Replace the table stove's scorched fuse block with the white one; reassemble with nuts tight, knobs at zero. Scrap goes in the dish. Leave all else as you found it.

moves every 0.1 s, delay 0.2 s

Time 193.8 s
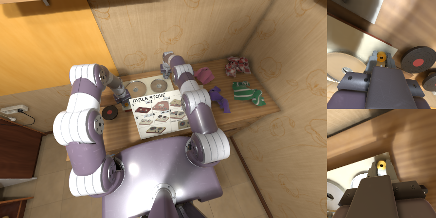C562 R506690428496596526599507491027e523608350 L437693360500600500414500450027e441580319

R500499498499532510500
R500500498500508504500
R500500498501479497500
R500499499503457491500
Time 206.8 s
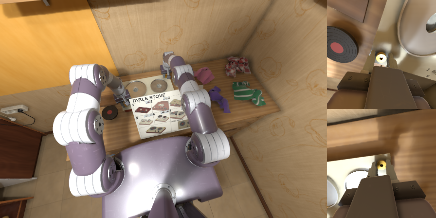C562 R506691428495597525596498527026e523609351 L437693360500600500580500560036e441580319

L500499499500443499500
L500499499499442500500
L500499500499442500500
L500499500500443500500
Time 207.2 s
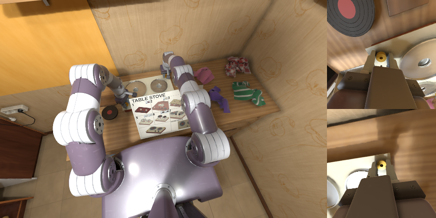C562 R506691428495597525596498526026e523609351 L437693360501600499509500600036e441580319

L500500499501443500500
L500500499500443500500
L500499499500442499500
L500499499500446500500
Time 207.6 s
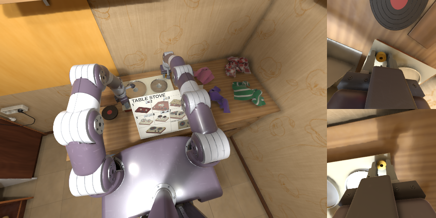C562 R506691428495597525596498526026e523609351 L437694360500600499432501574036e441580319

L501499499500466500500
L501499500500490500480
L500499500500520500500
L500499499501542500500
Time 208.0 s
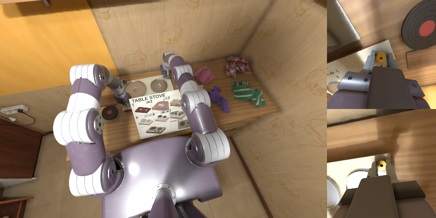C562 R506691428495597525596498526026e523609351 L437693360501600500405501532030e441580319

L500499499501551500500
L500499499500553501500
L500499499500554501500
L500499499501554501500
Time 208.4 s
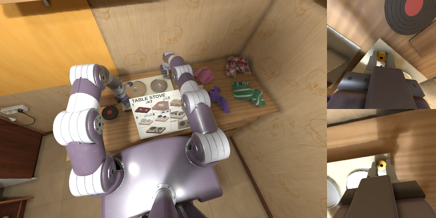C562 R506691428495597525596498526026e523609351 L437693360501600500445501584026e441580319

L499499500501553500500
L499499500501553500500
L499499500501554500500
L499499500501553500500
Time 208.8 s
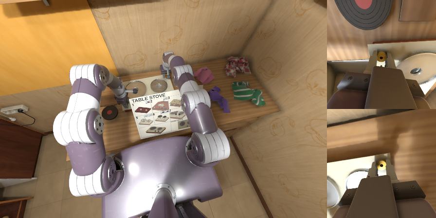C562 R506691428495597525596498526026e522610351 L437694360501600499520501598026e440580319

L499499500501553500500
L500499501501554500500
L500499501501553500500
L500499501502553500500
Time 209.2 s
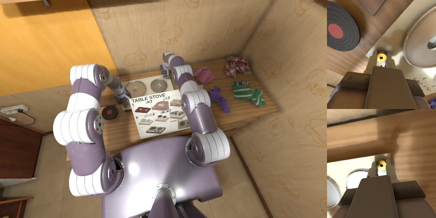C562 R506691428495597525596498526026e523610351 L437694360501600499583500556026e441580319

R500499499500500501500 L500499501502553500500
L500499501501553500500
L500499501501553500500
L500499501501553500500
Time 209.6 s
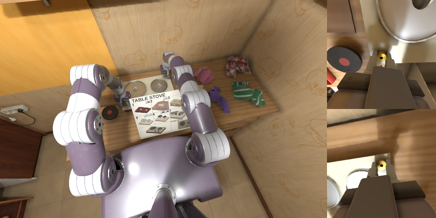C562 R506691428495597525596498526026e523610351 L437694360501600499598499482026e441580319

L501499501501553500500
L501499501501550500500
L501499501501533500500
hold
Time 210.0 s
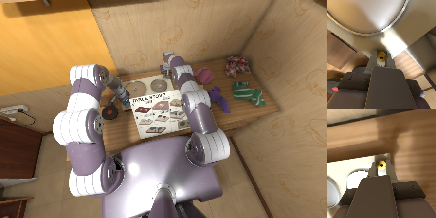C562 R506691428495597525596498526026e523610351 L436694360500600499560499420026e441580319

hold
hold
R500499499499521506500 L501499500501523500500
R500499499498542512500 L501499500501544500500
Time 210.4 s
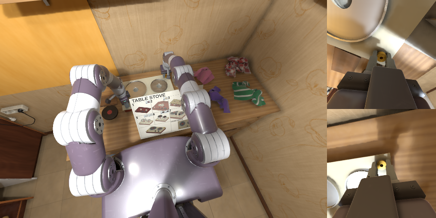C562 R506691428495597525596498526026e523610351 L436694360500600499551499414026e441580319

R500499499497552514500 L501500500501554500500
R500499499497549514500 L500500500501552500500
R500500499498532510500 L500499500501534500500
R500500498
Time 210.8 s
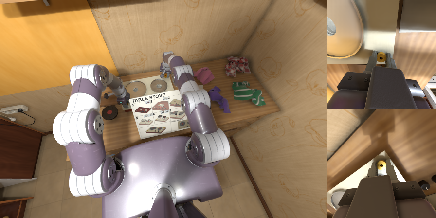C562 R506691428495597525592514463028e522610351 L437694360501600499486499401027e440580319

R500500498500503502500
hold
R500500498500501501510
R500500498500500501509
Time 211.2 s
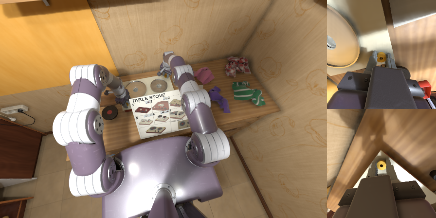C562 R506691428495597525587517453027e523609351 L437694360501600500476500403027e440580319

R500500499501496500500
R500498500502481495500
R500498499502465491500
R500499499503457489500
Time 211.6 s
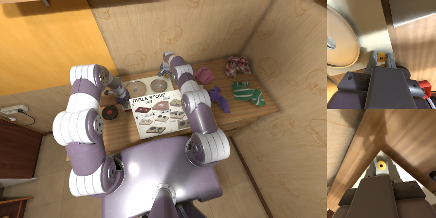C562 R506691428494597526592515463036e523609351 L437694360501600499475500403027e440580319

R500499498503459490500
R500499498502474493500
R500498499500493498480
R500499499499519505500
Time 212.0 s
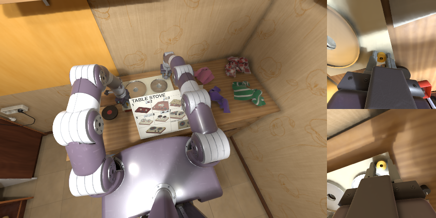C562 R506691428494596526599502515036e523609351 L437694360501600499475500403027e440580319

R501499498498541511500
R501499498497551514500
R500499499497550513500
R500499499498533509500
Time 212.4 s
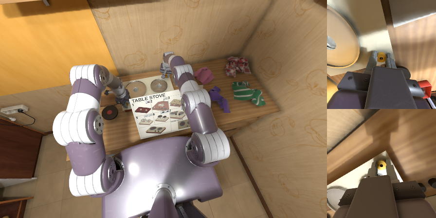C562 R506691428494596526595514470028e523609351 L437694360501600499475500403027e441580319

R500500499499513504500
hold
hold
R500500499501499500510
